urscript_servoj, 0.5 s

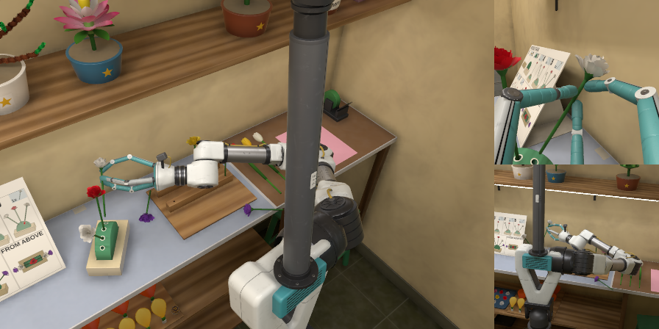R joints 67 44 -64 112 -144 12 -28, 646 107 233, 58 81 3, 73 -51 -46, 15, tips 0 -5 197, 15 10 199, -15 10 200. Torso joints 256. Base. Camera -251 414 1152, 51 -50 -70, -66 -75 5
servoj([1.1699, 0.7704, -1.1196, 1.9504, -2.5102, 0.2028, -0.4908])
rq_move(234)
set_thumb([0.000, -0.005, 0.197])
set_index([0.015, 0.010, 0.199])
set_middle([-0.015, 0.010, 0.200])
set_torso([0.256])
set_base([0.000, 0.000, 0.0000])

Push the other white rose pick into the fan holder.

servoj([1.1486, 0.7624, -1.1199, 1.9465, -2.5197, 0.1901, -0.4999])
rq_move(255)
set_thumb([0.000, -0.002, 0.196])
set_index([0.015, 0.008, 0.200])
set_middle([-0.014, 0.007, 0.199])
